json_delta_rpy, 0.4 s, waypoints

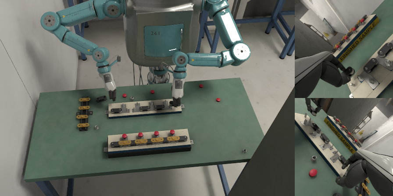R 325 -282 62, 0 1 -100, 98 18 1, 17, tips 15 24 124, 15 69 125, 6 43 74. L 414 25 77, 0 0 -100, -100 10 0, 3, tips 15 -34 124, 16 -60 125, 6 -44 63. Base. Camera 1254 -188 1170, -63 6 -78, 10 100 -1

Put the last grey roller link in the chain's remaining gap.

{"right": {"position": {"x": -27.5, "y": -59.9, "z": -19.7}, "rotation": {"roll": -0.2, "pitch": 0.4, "yaw": 4.5}, "thumb": {"thumb_x": 0.1, "thumb_y": -0.1, "thumb_z": 0.0}, "index": {"index_x": -0.5, "index_y": -1.1, "index_z": -0.1}, "middle": {"middle_x": -0.1, "middle_y": 0.1, "middle_z": 0.3}}, "left": {"position": {"x": -13.2, "y": -4.8, "z": -7.9}, "rotation": {"roll": -0.1, "pitch": 0.0, "yaw": 5.9}, "grip": 0.00, "thumb": {"thumb_x": 1.1, "thumb_y": -8.8, "thumb_z": -3.2}, "index": {"index_x": 0.9, "index_y": 8.7, "index_z": -2.8}, "middle": {"middle_x": -0.1, "middle_y": 0.0, "middle_z": -0.1}}}
